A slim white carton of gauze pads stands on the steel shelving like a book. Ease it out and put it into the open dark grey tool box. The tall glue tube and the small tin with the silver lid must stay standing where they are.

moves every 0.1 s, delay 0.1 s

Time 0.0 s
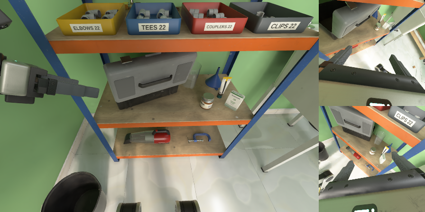C547 R602544307454550574561457567110e613576227 L457549311563562547574473438110e386568253

hold
R500502500 L500502500
R500505500e500505500 L500506500e500505500
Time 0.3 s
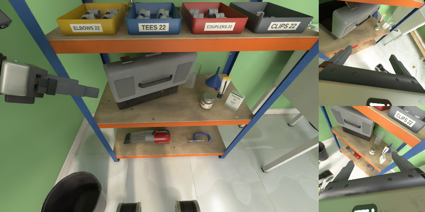C547 R602544307454550574561457567110e613576227 L457549311563562547574473438110e386568253

R500511500e501511500 L500511500e500511501
R500516500e501516501 L500516500e500516501
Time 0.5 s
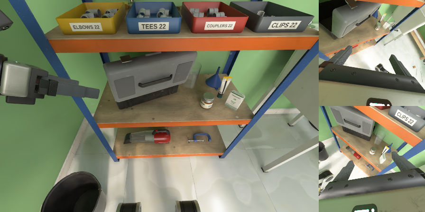C547 R602546307454550574561457567110e613578227 L457551311563562547574473438110e386570252

R500520500e500520500 L500520500e500520500
R500524500e498523499 L500524500e500523497
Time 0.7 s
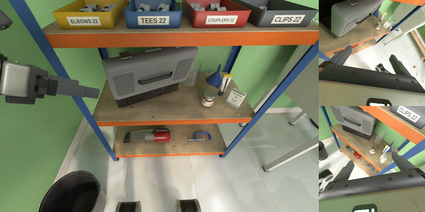C547 R599550306455550574561457566110e610580226 L455555311563562547573473438110e384573253

R500526500e497524498 L500525500e501524496
R500523500e499522499 L500522500e501522498
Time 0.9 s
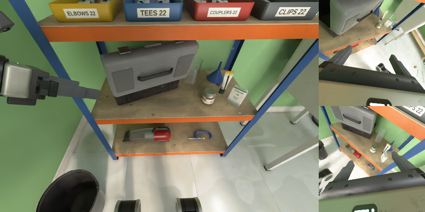C547 R600544308454550574561457567110e611575227 L456549312563562547574472438110e385567252

R500520500e500520500 L500520500e500520500
R500519500e500520500 L500520500e500520500
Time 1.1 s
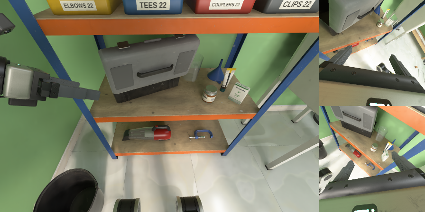C547 R601550307454550574561457567110e611581226 L456555311563562547574473438110e386573251

R500519500e501519501 L500519500e500519501
R500520500e500520500 L500520500e500520501
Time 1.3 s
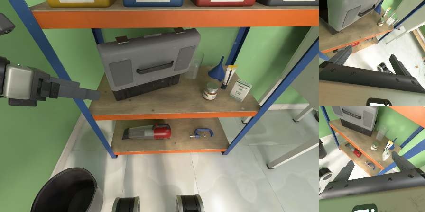C547 R602550308454550574561457567110e613581227 L458555312563562547574473438110e387573252

R500521500e500520500 L500521500e500520500
R500520500e500520500 L500520500e500520500
